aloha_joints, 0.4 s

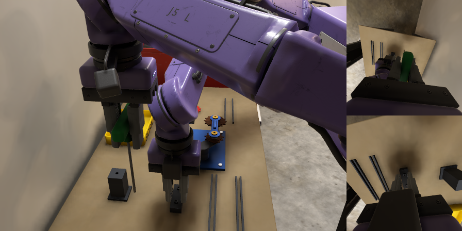R joints 121 -16 50 71 -18 -74 3, 469 120 37, -1 0 -100, 98 -18 0, 20. L joints 119 38 78 82 -25 -124 -13, 543 192 231, 0 0 -100, 98 -18 0, 21. Torso joints 691. Base. Camera 479 593 506, -2 -86 -51, -100 4 -3
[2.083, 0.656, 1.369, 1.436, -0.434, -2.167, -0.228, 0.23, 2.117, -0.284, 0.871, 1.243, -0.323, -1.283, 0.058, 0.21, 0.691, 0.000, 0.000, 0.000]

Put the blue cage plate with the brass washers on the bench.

[2.083, 0.657, 1.369, 1.437, -0.434, -2.166, -0.228, 0.00, 2.322, -0.032, 0.892, 1.660, -0.386, -1.186, 0.085, 0.25, 0.692, 0.000, 0.000, 0.000]
